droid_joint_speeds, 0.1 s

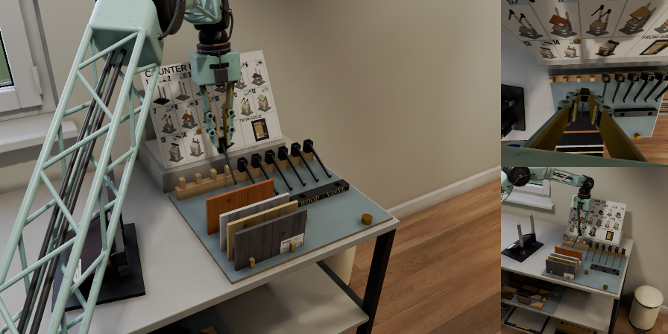R joints 40 50 62 -6 76 -28, 730 -620 187, -16 1 -99, -17 -98 2, 22. Torso joints 43. Base. Camera -311 -94 809, 73 -44 -53, -50 -86 2

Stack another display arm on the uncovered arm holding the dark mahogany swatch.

[-0.03, -0.36, 0.52, 0.11, -0.17, 0.73, 0.95, 0.000, 0.000, 0.000, 0.00]
